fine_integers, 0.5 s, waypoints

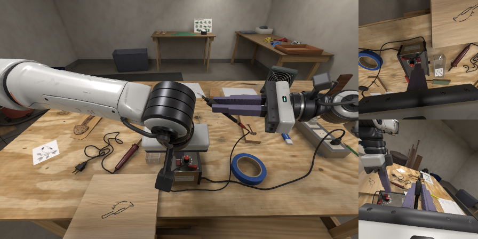R 497 -108 247, 34 92 -19, 91 -28 29, 18. L 422 0 122, 42 -4 -91, 2 100 -4, 0. Base. Head 0 39. Camera 157 -1 469, 78 0 -63, 0 -100 0
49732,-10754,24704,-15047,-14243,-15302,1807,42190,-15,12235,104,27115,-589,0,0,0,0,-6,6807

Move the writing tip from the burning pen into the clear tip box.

49650,-10673,24789,-15050,-14248,-15295,0,46631,-436,23068,3282,27731,-7331,20,27,7,-3,39,6657
